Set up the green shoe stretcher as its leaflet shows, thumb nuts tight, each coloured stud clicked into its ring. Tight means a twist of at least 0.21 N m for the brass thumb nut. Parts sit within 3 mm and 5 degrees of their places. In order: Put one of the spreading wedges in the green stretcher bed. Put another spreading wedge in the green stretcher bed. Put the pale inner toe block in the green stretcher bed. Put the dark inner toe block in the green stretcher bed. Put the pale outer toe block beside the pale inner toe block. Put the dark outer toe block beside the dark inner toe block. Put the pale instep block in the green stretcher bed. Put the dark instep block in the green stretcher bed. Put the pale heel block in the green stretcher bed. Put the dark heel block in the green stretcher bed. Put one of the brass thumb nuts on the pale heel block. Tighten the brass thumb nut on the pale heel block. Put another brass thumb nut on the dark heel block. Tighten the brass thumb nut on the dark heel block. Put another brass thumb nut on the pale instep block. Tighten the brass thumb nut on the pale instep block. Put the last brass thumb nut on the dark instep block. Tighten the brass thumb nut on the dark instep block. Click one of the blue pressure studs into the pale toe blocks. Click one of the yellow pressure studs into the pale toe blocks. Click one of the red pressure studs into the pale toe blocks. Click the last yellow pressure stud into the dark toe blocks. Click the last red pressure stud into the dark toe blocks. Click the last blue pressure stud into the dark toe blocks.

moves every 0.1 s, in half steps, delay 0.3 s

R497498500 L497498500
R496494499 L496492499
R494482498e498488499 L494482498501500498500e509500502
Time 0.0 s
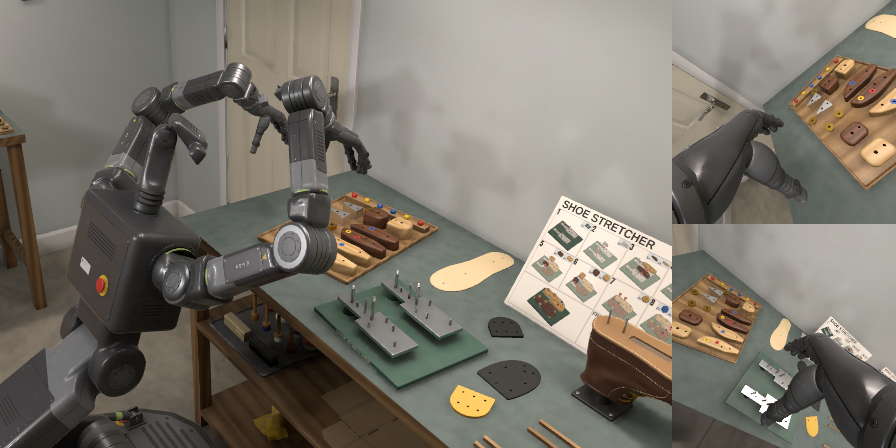C528 R505663617500600500579500562096t515488623i521606624m504606625r487607622l472604602e491674552 L463692722500600499421500438096t515512623i521394624m504394625r487393622l472396602e379677739

R491468495501500498500e495474496 L494468495e512494502
R491458495e494462495 L493456497e510484498
R493452497501500498500e496458499 L494450498e508474493
R496444499e496452505 L496444499501500498500e507466488
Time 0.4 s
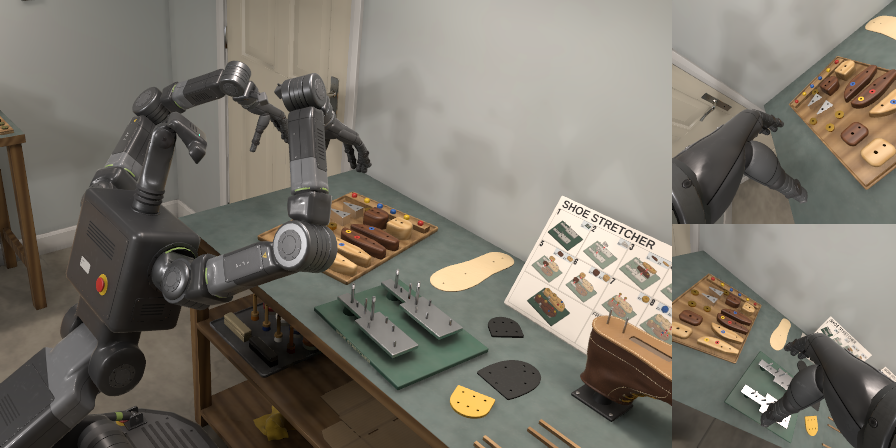C528 R505661616500600500579500562096t515488623i521606624m504606625r487607622l472604602e491673552 L463690721500600500421500438096t515512623i521394624m504394625r487393622l472396602e380677739

R497438500e495448509 L498440499e508462486
R497446500e495452506 L497446500e504464488
R497452500e496454502 L499452502e502464488
R497454500e494456498 L499456502e499462489
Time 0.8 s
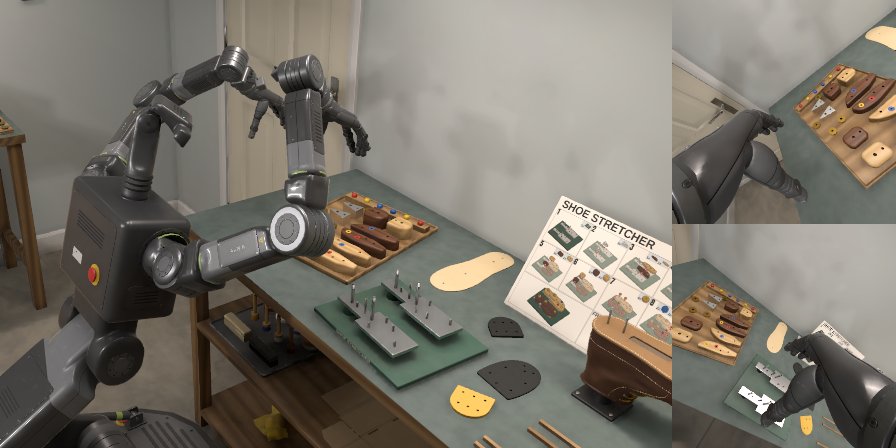C528 R504650615501600501579499562096t515488623i521606624m504606625r487607622l472604602e489664551 L462679721501600501421501438096t515512623i521394624m504394625r487393622l472396602e381671738

R497452500e493454499 L498454499e500460487
R497452500e494456501 L497454500e500462487
R499452502e494454501 L497452500e500462487
R499452502e493452499 L499452502e500460487
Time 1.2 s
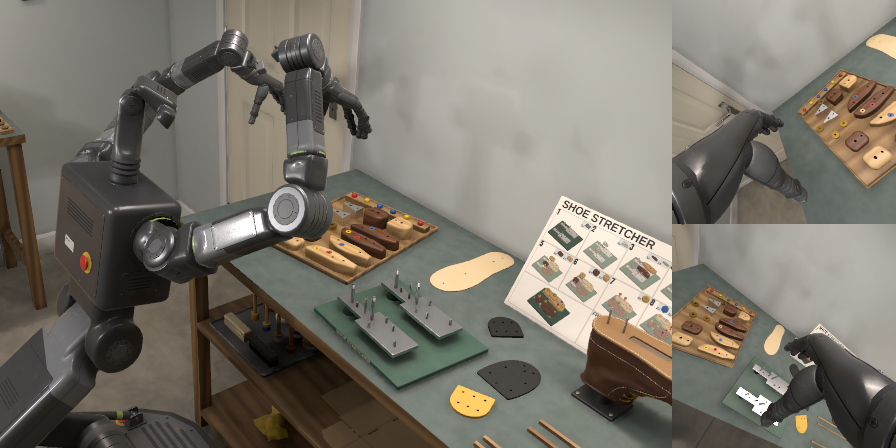C528 R504641615501600501578499562096t515488623i521606624m504606625r487607622l472604602e488655552 L462670721501600501421501438096t515512623i521394624m504394625r487393622l472396602e381664735

R499454502e494454498 L499456502e500462487
R499452502e494454501 L499454502e502462488
R499452502e494454501 L499452502e502460488
R499452502e493452502 L499452502499500502500e503460487
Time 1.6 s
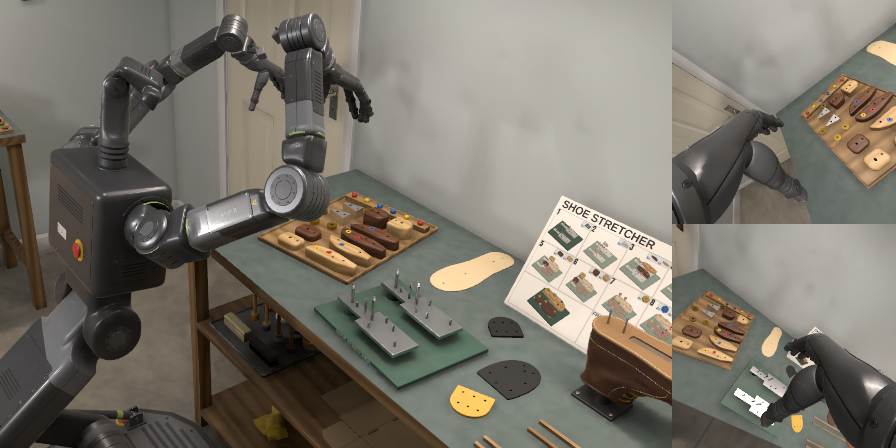C528 R504631615500600501578499562096t515488623i521606624m504606625r487607622l472604602e487645552 L462660721501600501421501438096t515512623i521394624m504394625r487393622l472396602e381656733

R499456502e495456503 L497456500e503464490
R499456502e496458505 L497456500e503466490
R499456502e496458505 L499458502e505468491
R499458502e496458505 L499458502e505470491
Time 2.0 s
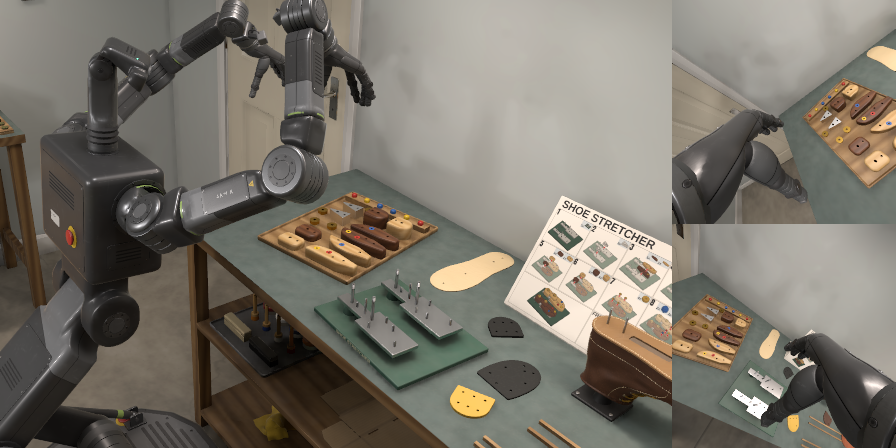C528 R505621616500600501579499562096t515488623i521606624m504606625r487607622l472604602e485634552 L463650721500600500421500438096t515512623i521394624m504394625r487393622l472396602e382646729

R499460502e497462503 L499462502e506474492
R499462502500500500500e499464504 L499466502e506476492
R497470503e502468501 L499470502e507480495
R497480503e503478500 L499480502e508490496
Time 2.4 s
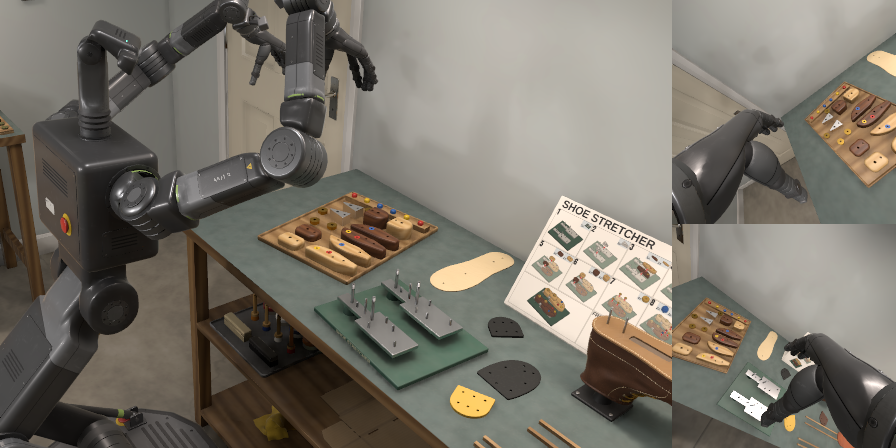C528 R505613616500600501579499562096t515488623i521606624m504606625r487607622l472604602e484626553 L463643721500600500421500438096t515512623i521394624m504394625r487393622l472396602e383640728

R499490502e503490503 Le510502500
R500498500499500502500 L497500500499500502500
R497498500
hold
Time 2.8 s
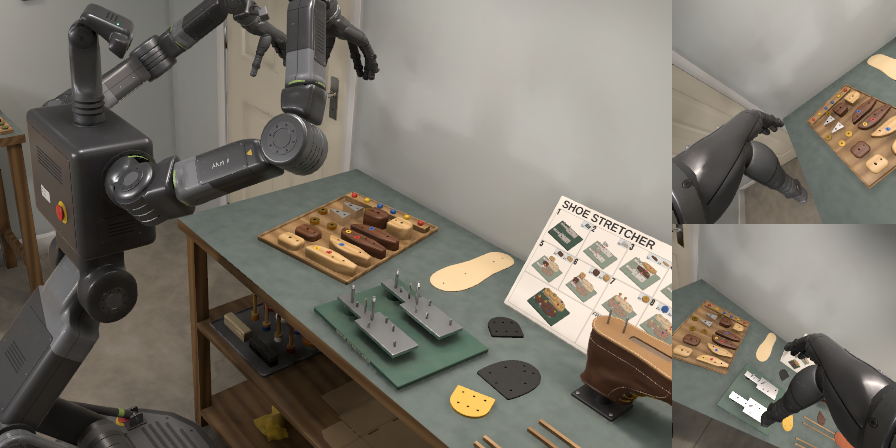C528 R505609617500600501578499562096t515488623i521606624m504606625r487607622l472604602e485622553 L463639722500600500421500438096t515512623i521394624m504394625r487393622l472396602e384637727

hold
hold
B501498497
B504491488
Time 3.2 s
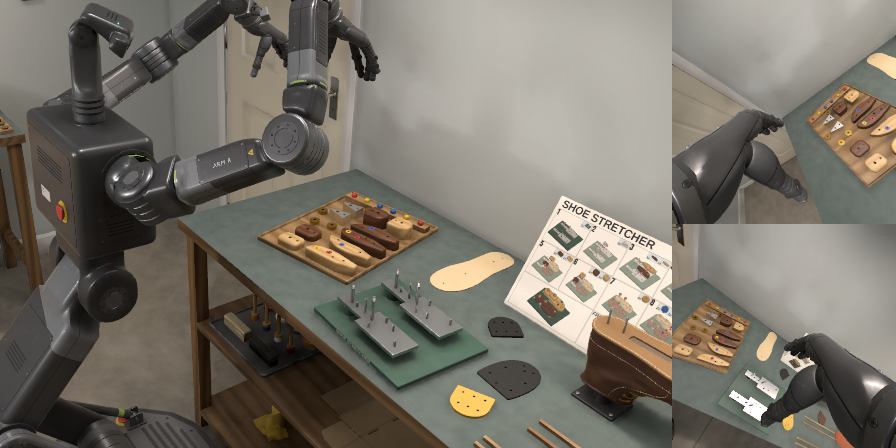C528 R506610617499600500578500562096t515488623i521606624m504606625r487607622l472604602e485622553 L464639722499600499421499438096t515512623i521394624m504394625r487393622l472396602e385638727

B509481475
B514471461
B517463450
B519456441
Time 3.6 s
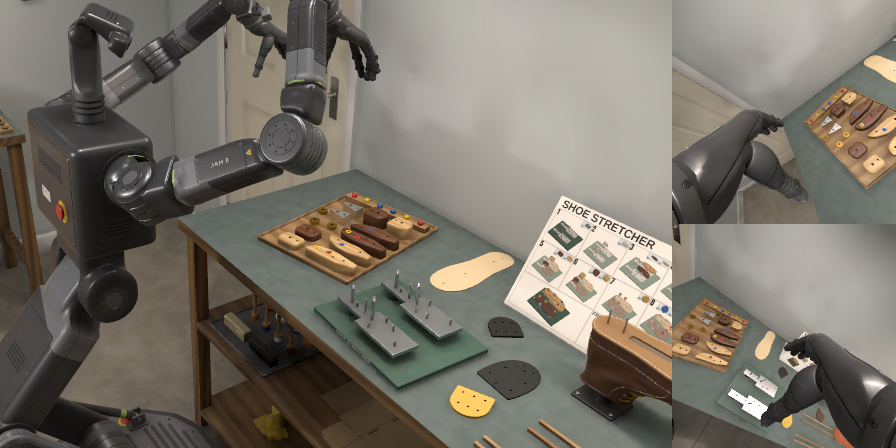C528 R506609613500600500580500560096t515488623i521606624m504606625r487607622l472604602e485622551 L467639719500600499420499440096t515512623i521394624m504394625r487393622l472396602e388638726

B522450433
B523446427
B523444425
B523444425
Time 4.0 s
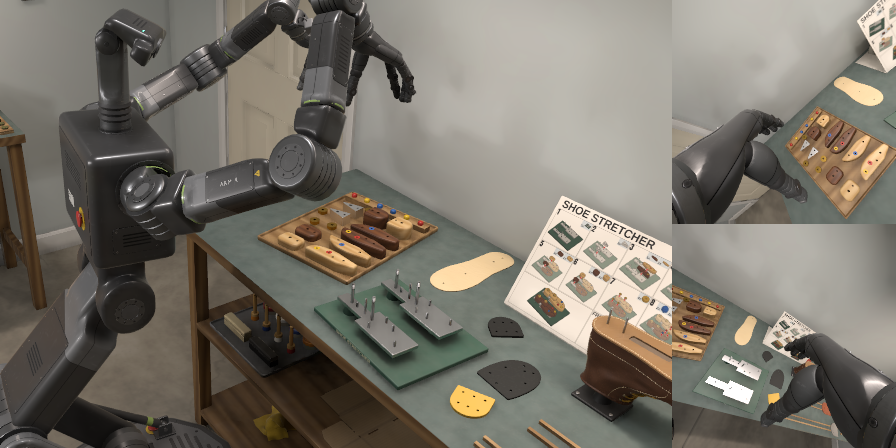C528 R523610582499600500588501547096t515488623i521606624m504606625r487607622l472604602e490622527 L501639693499600499411499454096t515512623i521394624m504394625r487393622l472396602e419638715

B523447428
B522450432
B519456441
R492494509498500499500 B516462449
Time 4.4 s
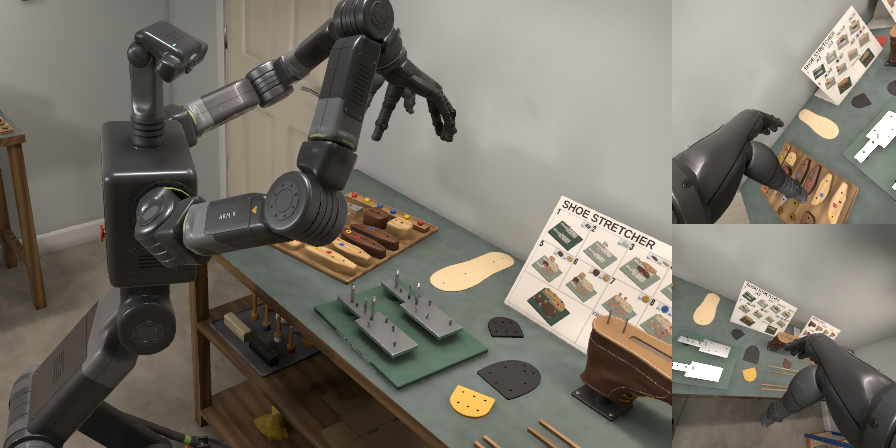C528 R535610536499600500597501526096t515488623i521606624m504606625r487607622l472604602e491622491 L538639649499600500403499475096t515512623i521394624m504394625r487393622l472396602e463638689

B513471461
B510480473
B505490486
R498496509
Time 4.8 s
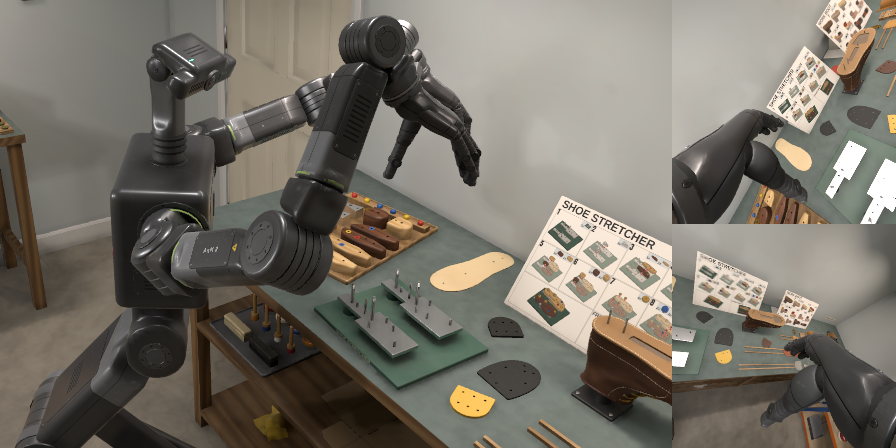C528 R537610499500600500600500509096t515488623i521606624m504606625r487607622l472604602e485622461 L560639610499600500400499492096t515512623i521394624m504394625r487393622l472396602e494638661

hold
hold
hold
hold
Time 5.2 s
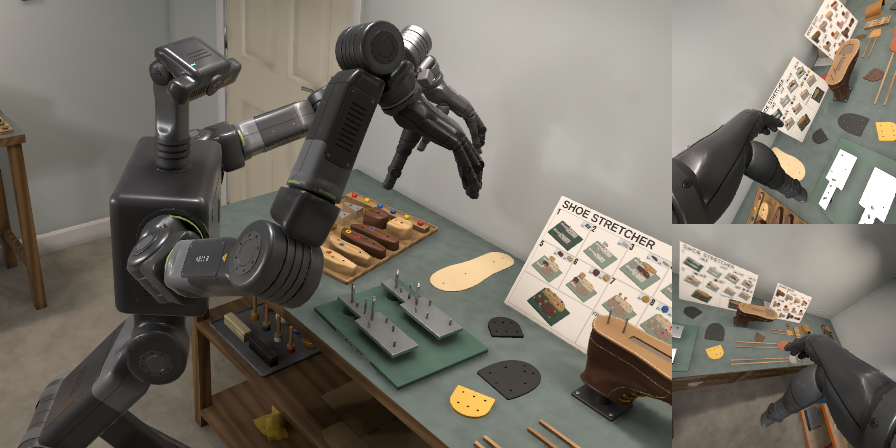C528 R536609492500600500600500505096t515488623i521606624m504606625r487607622l472604602e483621453 L563639602499600500400499495096t515512623i521394624m504394625r487393622l472396602e502638652

hold
hold
hold
R496496505 L496498505
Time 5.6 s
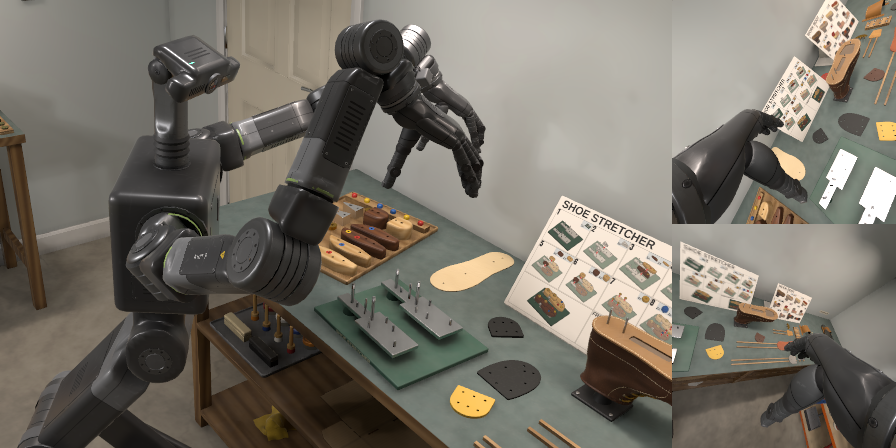C528 R536609492500600500600500505096t515488623i521606624m504606625r487607622l472604602e483622452 L563639602499600500400499495096t515512623i521394624m504394625r487393622l472396602e502638652

hold
Li501500500r500511501l500502501
Li502500500m501500500r500542494l502524507
Li502500500m502500500r502564467l506554496
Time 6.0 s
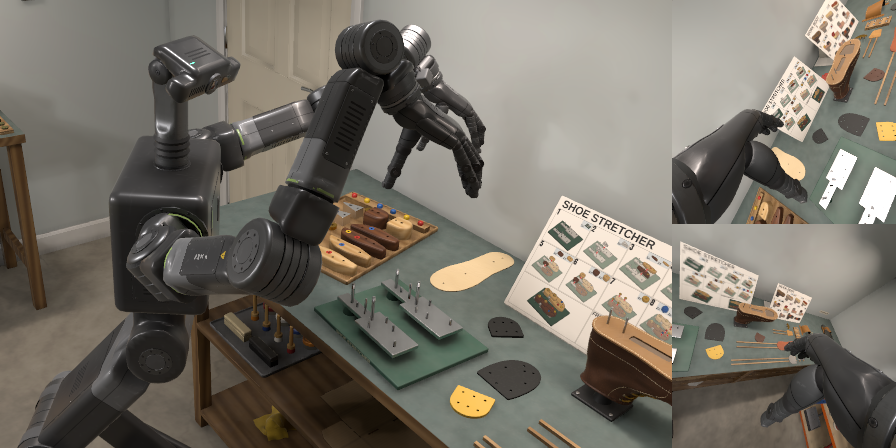C528 R536609492500600500600500505096t515488623i521606624m504606625r487607622l472604602e483622452 L563639602499600500400499495096t515512623i521394624m504394625r487393622l472396602e502638652

Lr503552448l507561468
Lr502523455l504538454
Lr501503476l502512463
Ll500500483
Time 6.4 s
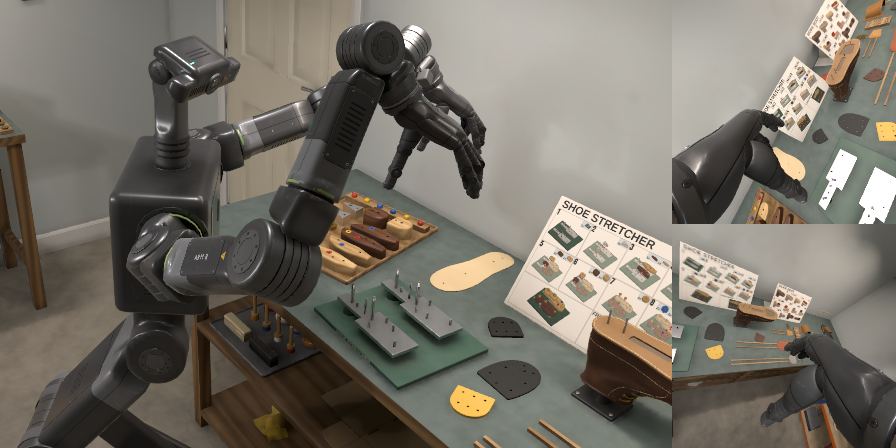C528 R537609492500600500600500505096t515488623i521606624m504606625r487607622l472604602e483622452 L563639602499600500400499495096t515512623i523395624m505394625r488449603l476436606e502638652

Lr500500497
Lr500500498e494492508
Le486476514
Le478458518
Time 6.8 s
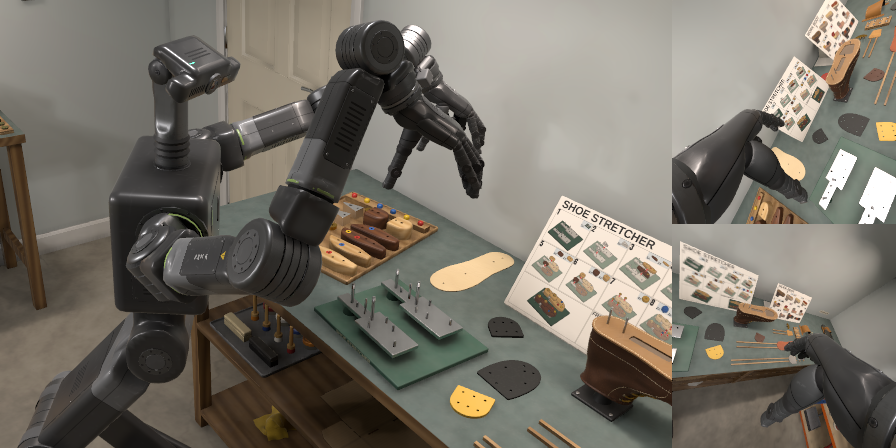C528 R537609492500600500600500505096t515488623i521606624m504606625r487607622l472604602e483622452 L563639602499600500400499495096t515512623i523394624m506394625r490460568l478461561e502638652

Le475456518
Le475456516
Le474456513
Le474458510
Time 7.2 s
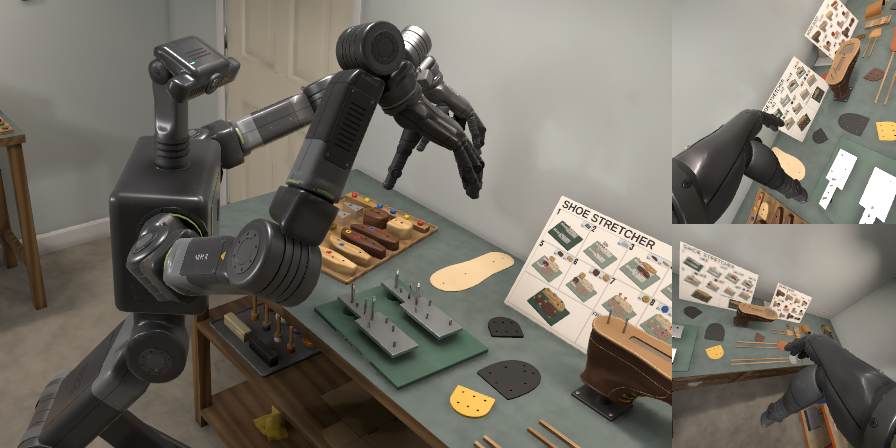C528 R537610492500600500600500505096t515488623i521606624m504606625r487607622l472604602e483622452 L563639602499600500400499495096t515512623i523394624m506394625r490460566l478461560e500634654

hold
hold
hold
L488512524500496500500t500498501i501505501m500502500
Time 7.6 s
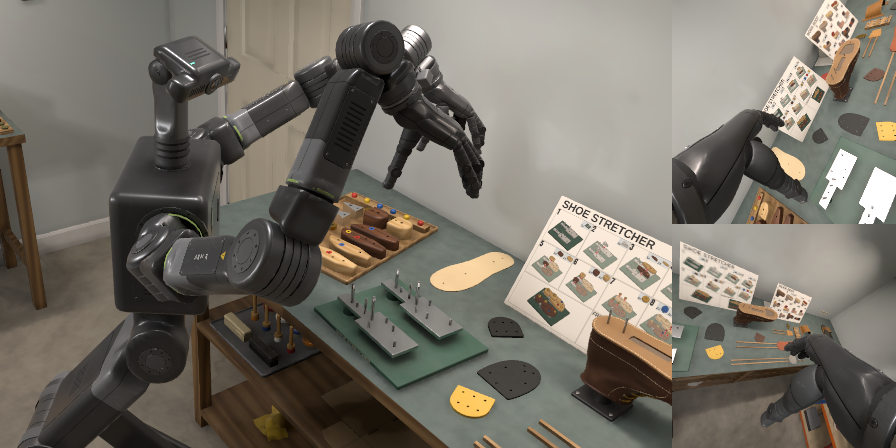C528 R537609492500600500600500505096t515488623i521606624m504606625r487607622l472604602e483622452 L563639602499600500400499495096t515512623i523394624m506394625r490460566l478461560e494625657

L477526551500492500500t500493501i501511501m500508500
L464540579500486500500t500489501i500514501m500512500e463524571
L459548595500484500500t500488501i500512500m500512500e452530582
L455556607500482500500t500488500i500511500m500512500e444538586
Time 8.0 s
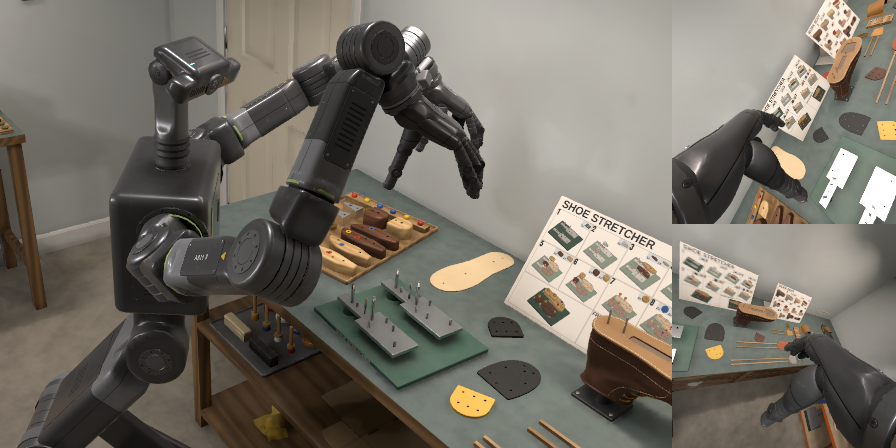C528 R537609492500600500600500505096t515488623i521606624m504606625r487607622l472604602e483622453 L562641604499600500400499494096t515511623i524398625m506395625r490460566l478461560e493625658

L452560613500480500500t500488500i500511500m500512500e437546585
L451560615500480500500t500488500i500512500m500512500e432548578
L450560613500480500500t500488500i500512500m500512500e423546574
L451562612500480500500t500489500i500505500m500512500
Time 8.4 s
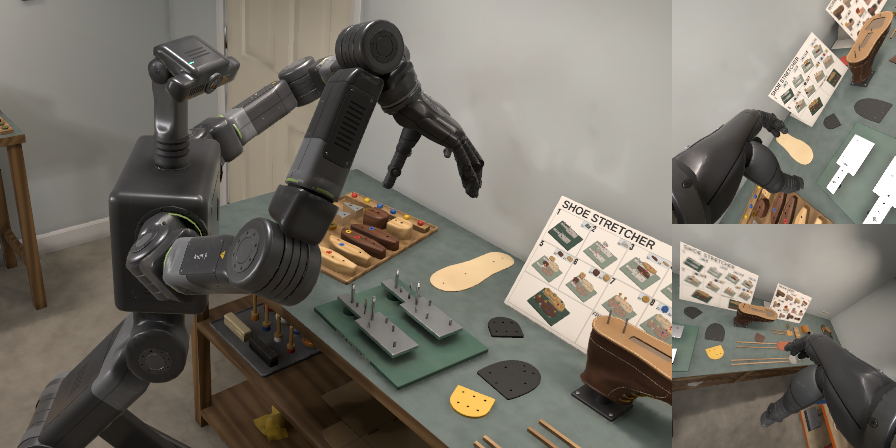C528 R536609492500600500600500505096t515488623i521606624m504606625r487607622l472604602e483622452 L554651623500600500402500482069t515496625i524414626m506410625r490460566l478461560e485631674

L451562615500478500500t500490500i500506500m500505500
L451560612500480500500t500497500i500503500m500505500
L451560612502480501500t500497500
L452560613502480501500t500495499i500503499m500504499r500500499l501499499
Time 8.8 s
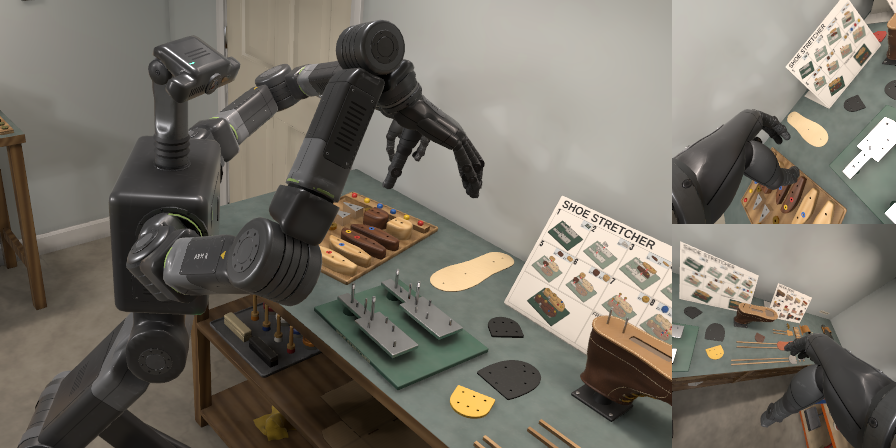C528 R536609492500600500600500505096t515488623i521606624m504606625r487607622l472604602e483622452 L544665649500600499406500467040t515481625i524426626m506426625r490460566l478461560e465643692

L454560612500480500500t501482496i499510498m500509497r500500497l501499498
L452560610500480500500t500499500i500499500m501500500r500500499l501500500
L452562613500478500500i500497501r500500501
L452562613500478500500t499509502l500500501
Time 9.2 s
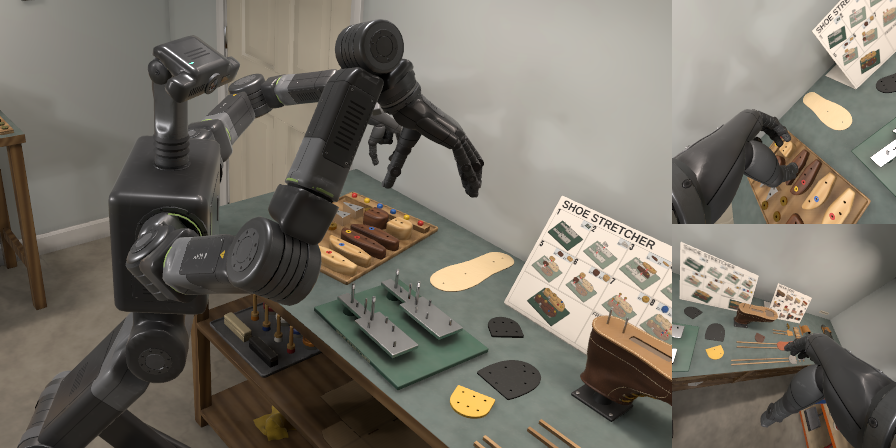C528 R536609492500600500600500505096t515488623i521606624m504606625r487607622l472604602e483622452 L534677671500600500411500454027t515473624i524432625m506431624r490460565l479461559e447652699

L454562612502480501500
L454564612502480501500
L455568607500480500500
L455574603500480500500e444514496
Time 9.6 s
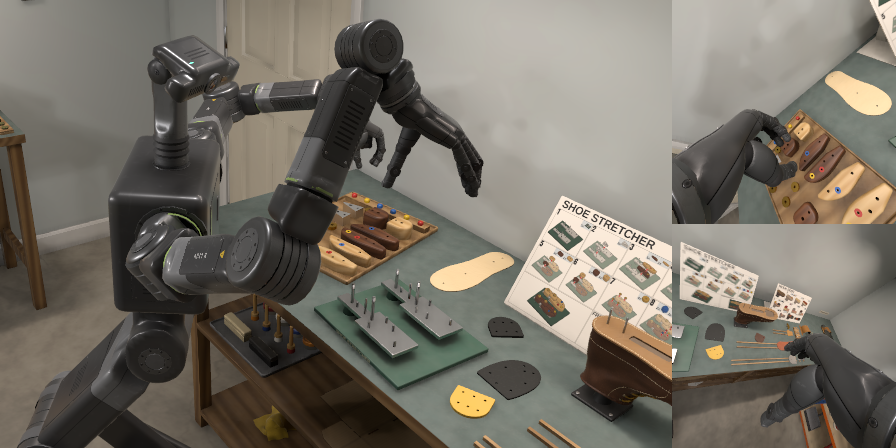C528 R536609492500600500600500505096t515488623i521606624m504606625r487607622l472604602e483622452 L526689691500600499418500443032t515476624i524429626m507429625r490460566l479461560e434657701

Re503502503 L459580598500482500500e455514495
L463590591501484498500
L466596583501486498500
L471604564502488501500
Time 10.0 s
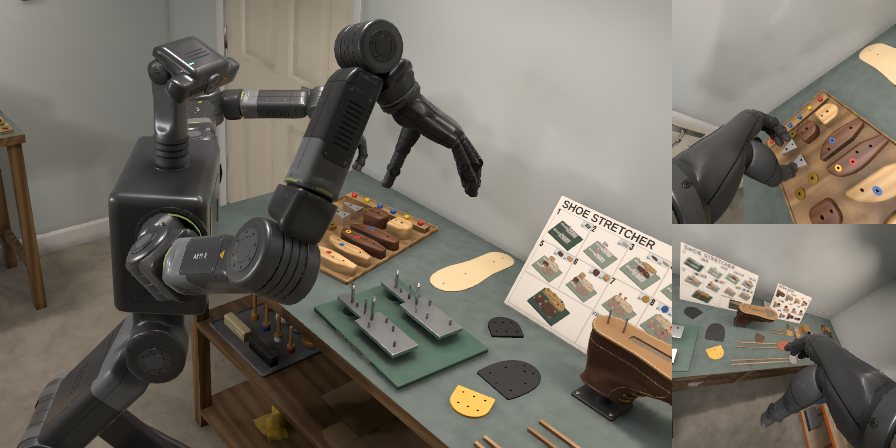C528 R536609492500600500600500505096t515488623i521606624m504606625r487607622l472604602e483622453 L517703713500600499426499432033t515477625i524429626m507429625r490460566l479461560e421659701

L481600546502490501500
L490586525
L496568512501498498500
L499538502
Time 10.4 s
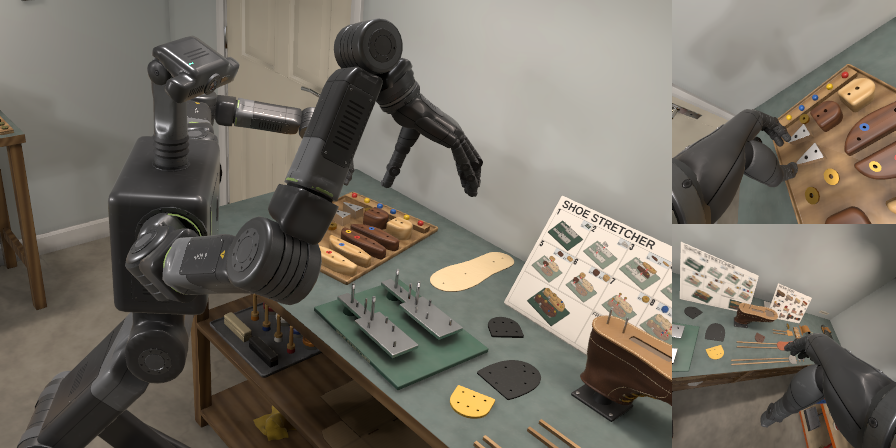C528 R536609493500600500600500505096t515488623i521606624m504606625r487607622l472604602e483622453 L511723729500600499433499426033t515477625i524429626m507429625r490460566l479461560e417660700

R500500497
hold
hold
hold
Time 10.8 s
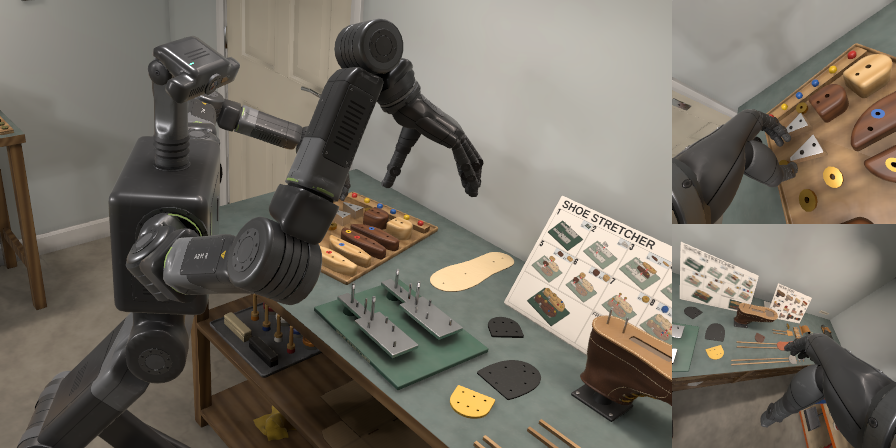C528 R536609493500600500600500505096t515488623i521606624m504606625r487607622l472604602e483622453 L510735731500600500434500425033t515477625i524429626m507429625r490460566l479461560e419660701

hold
hold
L503494497
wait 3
L509506492
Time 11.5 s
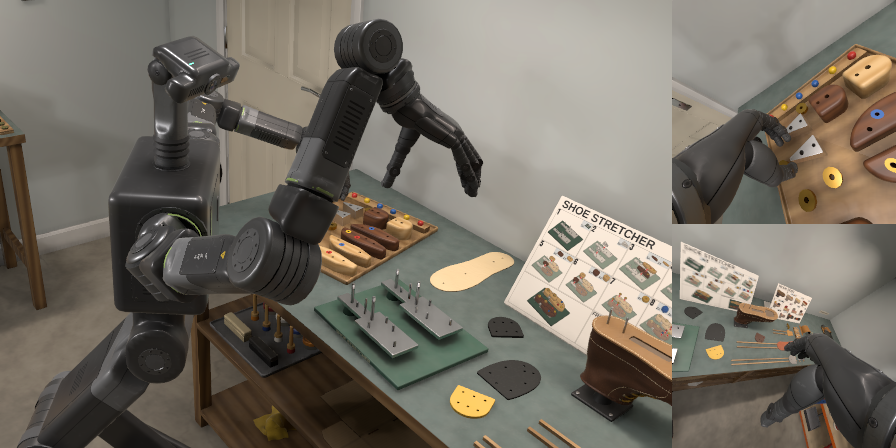C528 R536609493500600500600500505096t515488623i521606624m504606625r487607622l472604602e483622453 L510735731500600500434500425033t515477625i524429626m507429625r490460566l479461560e419660701

L516514487500498500500
L520524485
L516528490
L509532492
L504532495
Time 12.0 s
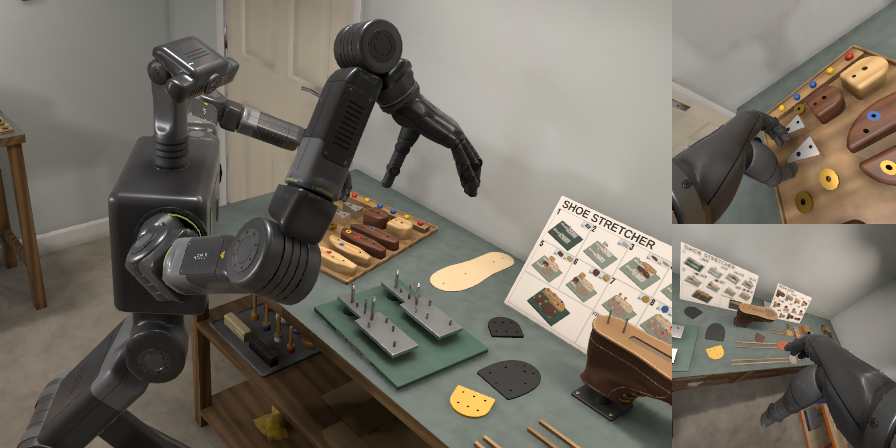C528 R536609493500600500600500505096t515488623i521606624m504606625r487607622l472604602e483622453 L512736730500600500435500424033t515477625i524429626m507429625r490460566l479461560e423660701

L501526496
L500520497
L498510499
hold
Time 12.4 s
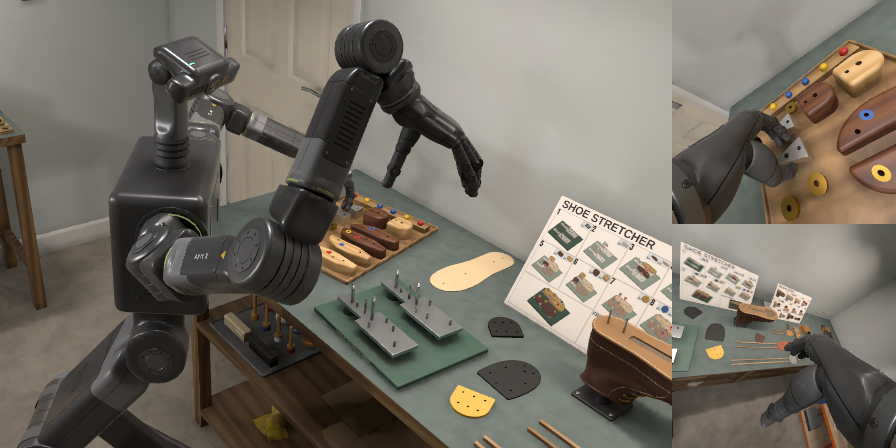C528 R536609493500600500600500505096t515488623i521606624m504606625r487607622l472604602e483622453 L513742729500600500435500424033t515477625i524429626m507429625r490460566l479461560e426661701

hold
Lt500496500i500504500m500503500
Lt500494500i500506500m500505500
Lt500494500i500506500
Lt500495500i500506500m500505500
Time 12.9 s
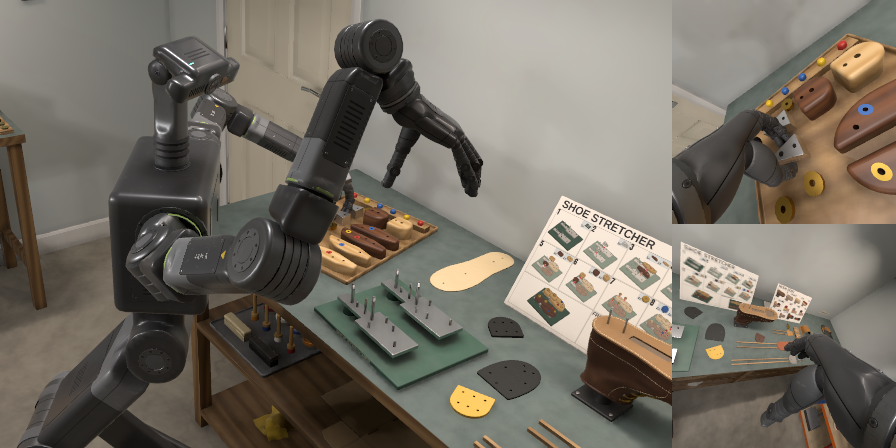C528 R536609493500600500600500505096t515488623i521606624m504606625r487607622l472604602e483622453 L513745728500600500435500424033t515477625i524429626m507429625r490460566l479461560e427661701

Lt500500499i500502500m500505500
Li500501499m500505500
Lm500505500
Lm500505500
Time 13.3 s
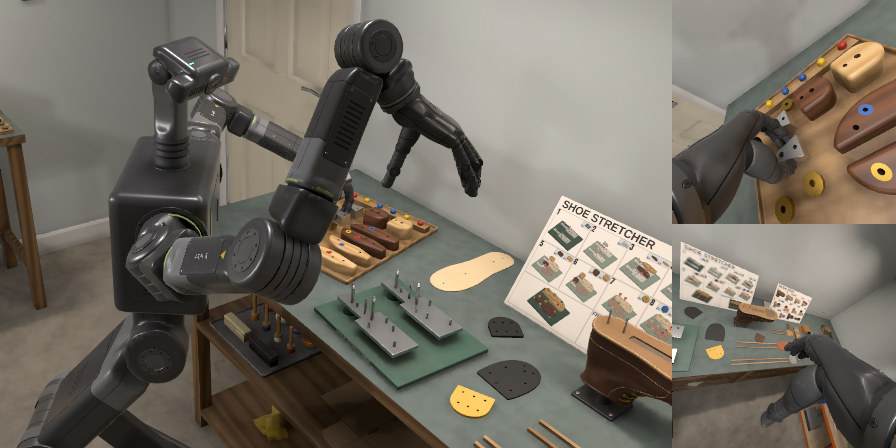C528 R536609493500600500600500505096t515488623i521606624m504606625r487607622l472604602e483622453 L513745728500600500435500424023t515473625i524434626m507435625r490460566l479461560e427661701

Lt501496499i500503499m499501499
Lt501489498i499506499m499503498r500500497l500500498
Lt501483496i499508498m499505497
Lt501483496i499509498m500506497r500500497l501500497
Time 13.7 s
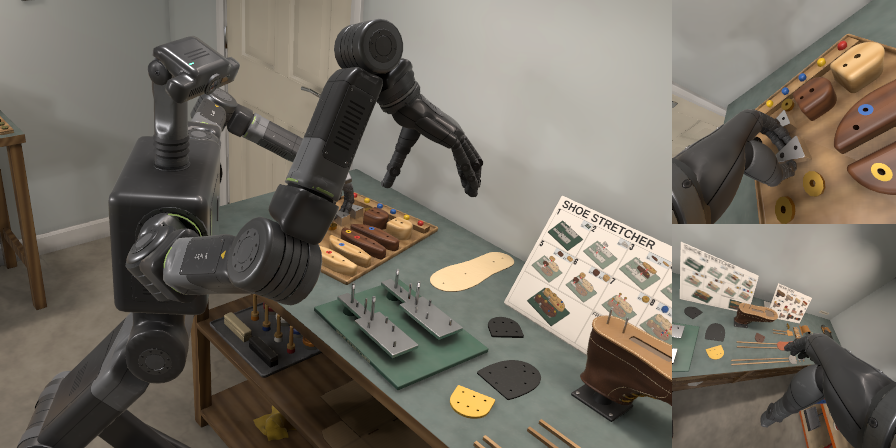C528 R536609493500600500600500505096t515488623i521606624m504606625r487607622l472604602e483622453 L513745728500600500435500424022t515474624i524435625m507439626r490460566l479461560e427661701

L501494498m500507497r500500497
L501470498t502483495i498510497m500508497r500500497l501499497
L501440496500502500500i498510497r500500497
L504408485500510500500r500500497l500500498
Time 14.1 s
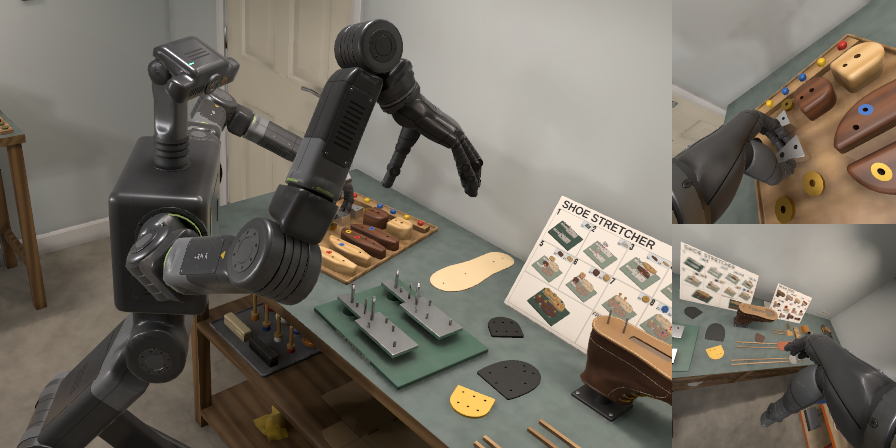C528 R536609493500600500600500505096t515488623i521606624m504606625r487607622l472604602e483622453 L513745728500600500435500424019t514472624i524436625m506439625r490460564l479461558e427661701

L509388473500522500500t502481495i499511497r500499497l500500498
Re500498500 L518386453500540500500t502479493i499512496m499509496l500500498e467502496
L526398433500556500500t503478493r500499498l500499498e478506498
L530428419500566500500t503479493i498513496m499511496r500499498l500499498
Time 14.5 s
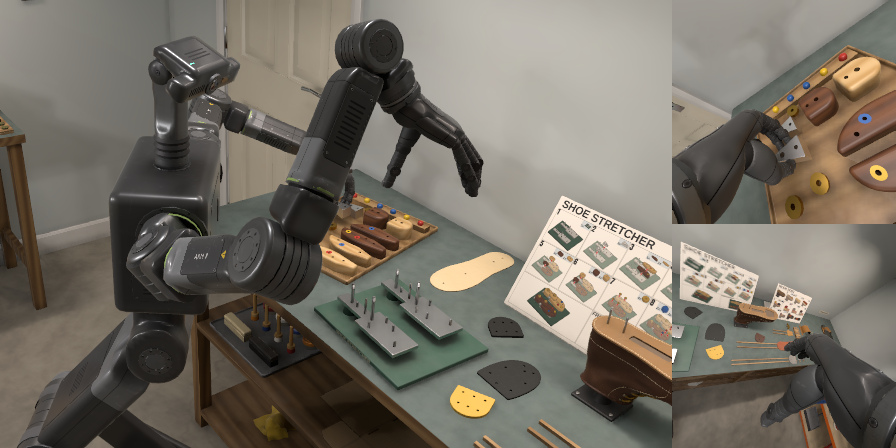C528 R536609493500600500600500505096t515488623i521606624m504606625r487607622l472604602e483622453 L514736728500600500433500426018t514472624i524436625m507440625r490460560l479460555e423660701

L531454414502570501500
L532476413502572501500
L534488414500574500500t503478493m500509496r499499499l500499499
L532496413499574502500
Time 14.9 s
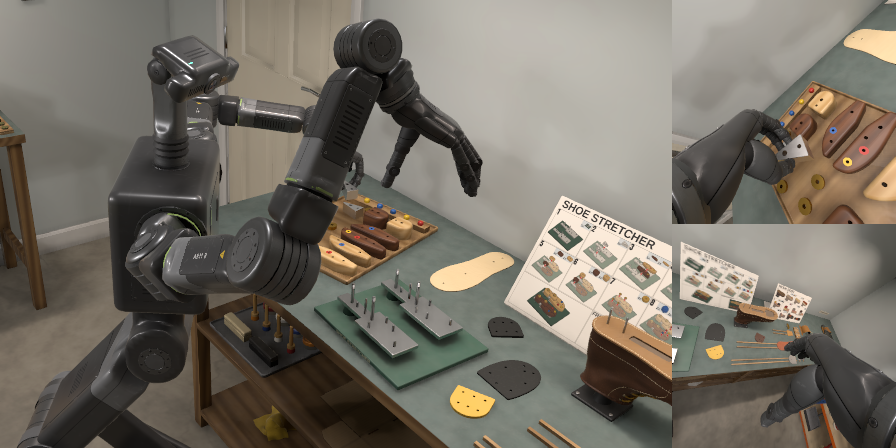C528 R536609493500600500600500505096t515488623i521606624m504606625r487607622l472604602e483622453 L519715714500600500409500458016t514470624i524438625m506441625r490459557l478459552e419660701

L532498413499572502500
L532498413500572500500
L532498413498574499500
L532498413498574499500
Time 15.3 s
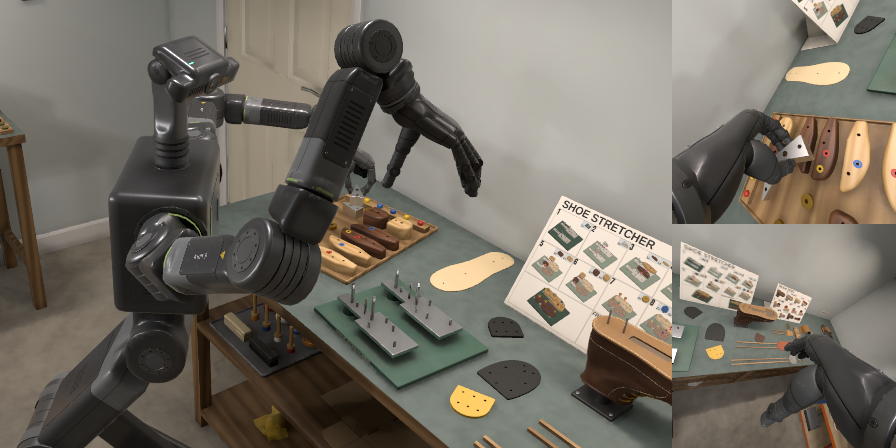C528 R536609493500600500600500505096t515488623i521606624m504606625r487607622l472604602e483622453 L525713699500600500400500501016t514471624i524438625m507441625r490458556l478458551e423660701

L531498414500572500500e575492496
L531498414500572500500e582486491
L531496414500574500500
L532498413500574500500
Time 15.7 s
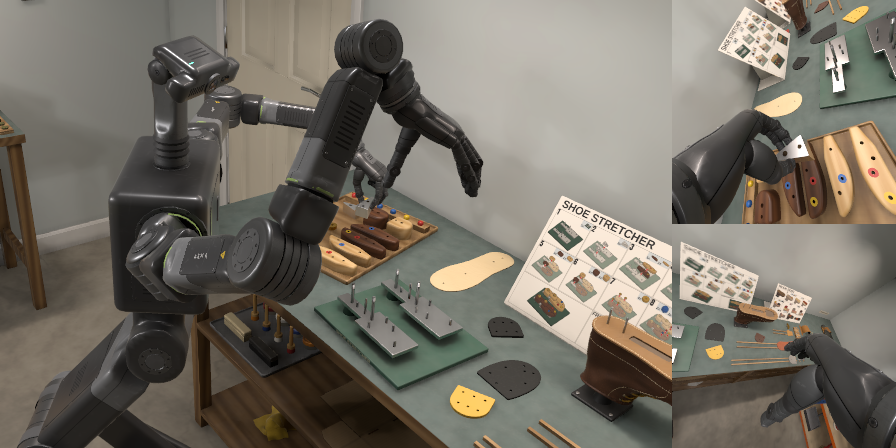C528 R536609493500600500600500505096t515488623i521606624m504606625r487607622l472604602e483622453 L531713682500600500413500548016t514470624i524438625m507441625r490458556l478458551e434659701

L532498413500572500500
L531498414500572500500
L531496414500572500500
L531496414500572500500
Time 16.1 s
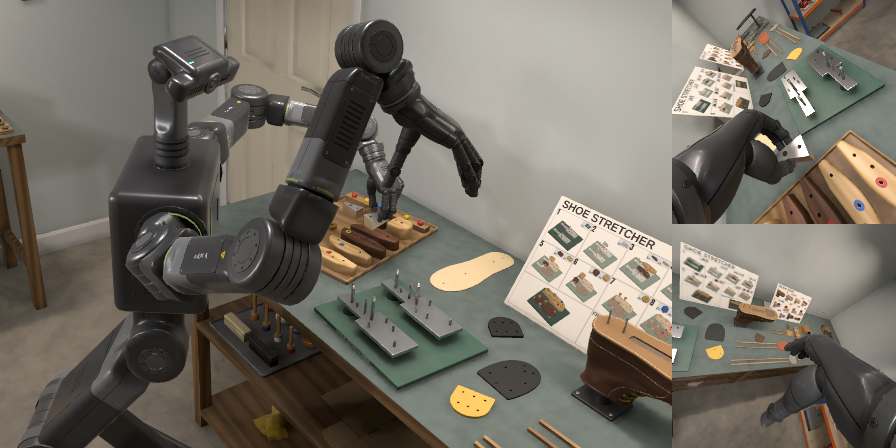C528 R536609493500600500600500505096t515488623i521606624m504606625r487607622l472604602e483622452 L537713665500600500447500585016t514470624i524438625m507441625r490458556l478458551e452657698

L531496414498572499500e601496435
L531498414500572500500
L531496414500572500500
L529498413500572500500
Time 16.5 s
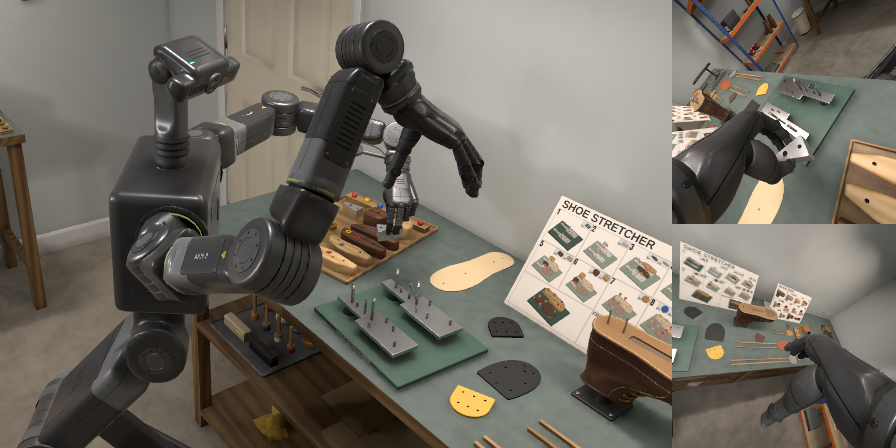C528 R536609492500600500600500505096t515488623i521606624m504606625r487607622l472604602e483622453 L545713646500600500500500600016t514470624i524438625m507441625r490458556l478458551e477657686

L529498416500572500500
L529498416500570500500
L528500420500568500500e572500370
L522514435501556498500
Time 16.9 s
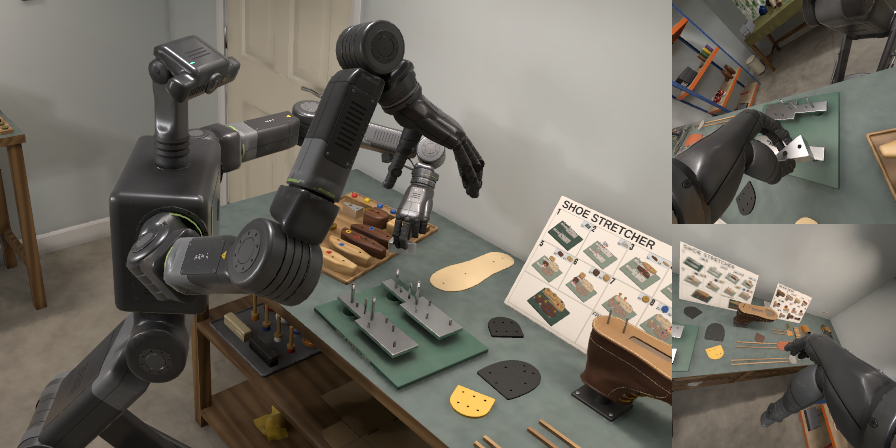C528 R537609492500600500600500505096t515488623i521606624m504606625r487607622l472604602e483622452 L550713630500600500543501590016t514470624i524438625m507441625r490458556l478458551e492658673

L515524456501540498500
L505522478500520500500
hold
hold
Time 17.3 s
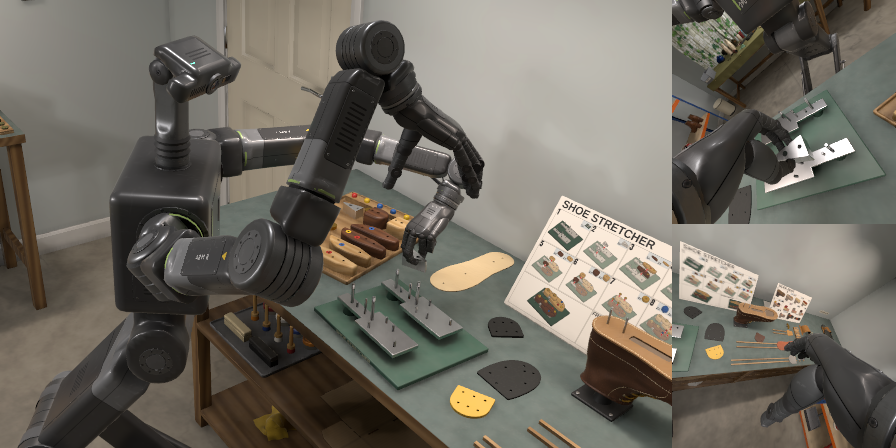C528 R537610492500600500600500505096t515488623i521606624m504606625r487607622l472604602e483622453 L556714615500600500578500563016t514470624i524438625m507441625r490458556l478458551e506659649

hold
L499498502501500498500
Lt504478493r500499500
hold
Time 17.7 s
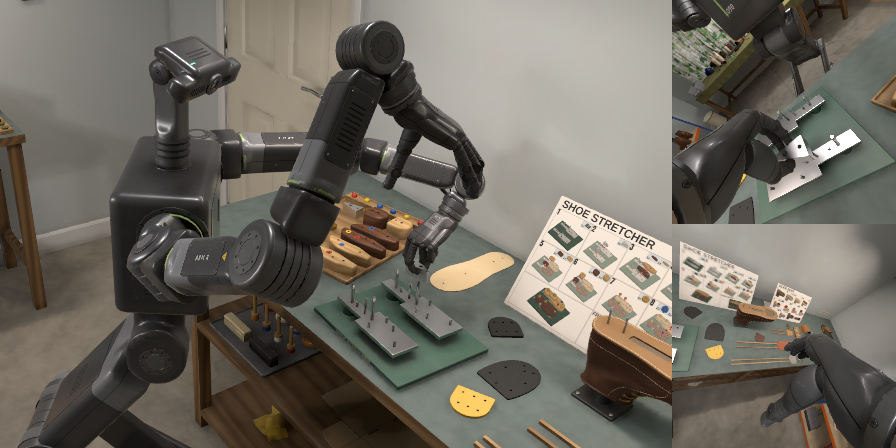C528 R536609492500600500600500505096t515488623i521606624m504606625r487607622l472604602e483622453 L557717612499600500583501555016t514470624i524438625m507441625r490458556l478458551e508661643

L497498497502496504500
L499500492510488510500
L500502487513488513500
L499502492
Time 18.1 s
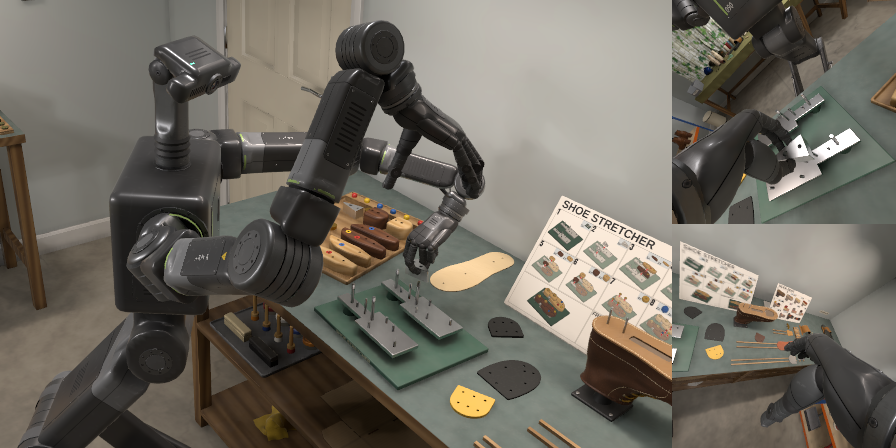C528 R537609492500600500600500505096t515488623i521606624m504606625r487607622l472604602e483622453 L557717612500600500583500555016t515470624i524438625m507441625r490457556l478458551e508661643

L497502497503498503500
L497502503
L497504503
L497506503
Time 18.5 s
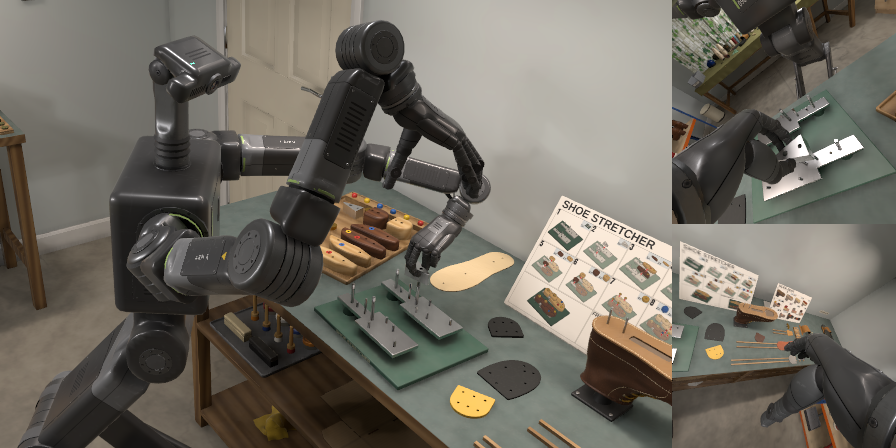C528 R537609492500600500600500505096t515488623i521606624m504606625r487607622l472604602e483622453 L558718610493600506580502560016t515470624i524438625m507441625r490457556l478458551e510662636

L497508500
L497510500
L497510500
L496510502
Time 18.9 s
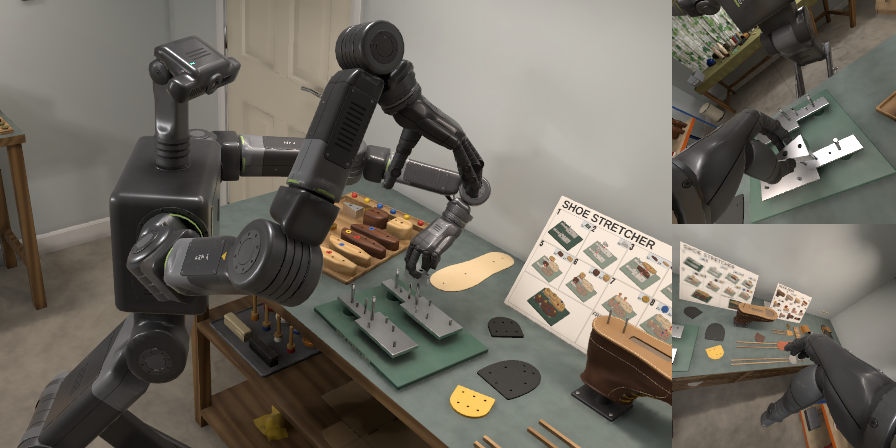C528 R536609492500600500600500505096t515488623i521606624m504606625r487607622l472604602e483622453 L558719610493600506580502561016t515470624i524438625m507441625r490457556l478458551e510663636

L497510503
L497510503
hold
L497502500
